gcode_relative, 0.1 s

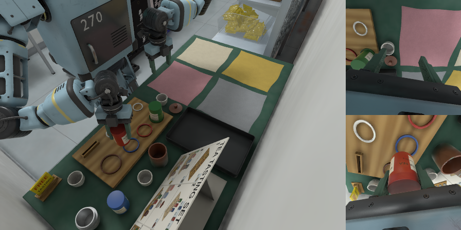R 365 -264 113, 16 -20 -97, 80 60 1, 53. L 286 78 165, 1 1 -100, 18 98 1, 75. Base. Camera 777 -453 729, -40 48 -78, 80 60 -4

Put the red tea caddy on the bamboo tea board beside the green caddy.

T1 G91 G1 X0.9 Y18.0 Z-0.4 A0.1 B0.1 C1.3 S48.3
